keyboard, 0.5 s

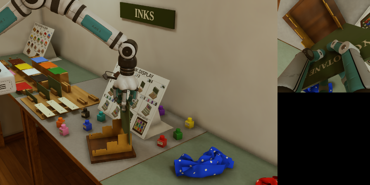R -57 562 1193, -7 100 0, 97 7 25, 2, tips 0 -9 147, 24 -9 149, 7 7 146, -5 6 146, -23 -9 149. Base. Camera 1617, 0 38 92, 100 0 0

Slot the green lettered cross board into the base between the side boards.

> f19 w1 x1
